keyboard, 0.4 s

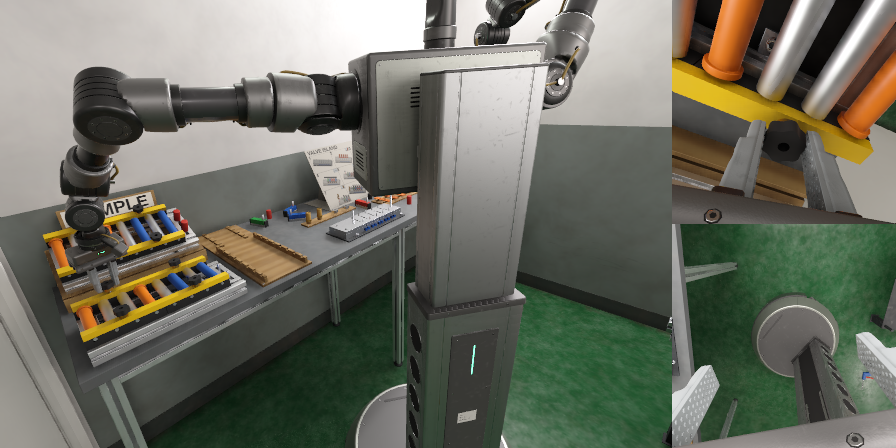R 452 102 1091, 0 100 0, 88 0 -48, 110. L -616 421 737, -17 98 12, -57 0 -82, 30. Base. Camera 525, -3 38 93, 100 7 0

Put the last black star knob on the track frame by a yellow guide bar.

L> a1 e50 x30
